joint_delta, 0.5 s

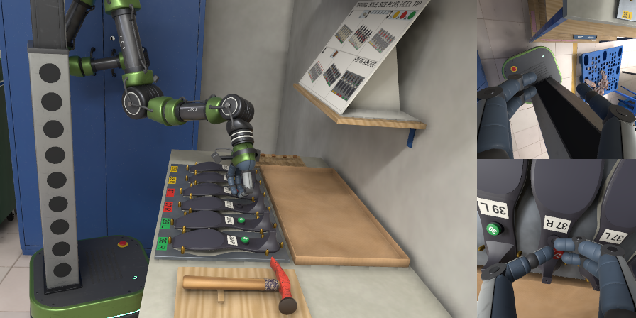R joints 57 10 93 -23 -71 -143, 318 -664 850, 0 1 -100, 5 100 1, 5, tips 0 -12 129, 12 6 129, -12 14 131. L joints -15 -35 138 65 -99 90, 197 26 932, -3 -42 -91, -43 -81 39, 58, tips 0 39 146, 12 -37 147, -12 -37 147. Torso joints 654. Base. Camera -158 -1576 1321, 43 84 -33, 90 -42 9

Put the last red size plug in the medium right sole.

R511493483519543472497t500501499i500500501m500495498 L500500500500500500499t500500500i500499500m500500500 B500500500
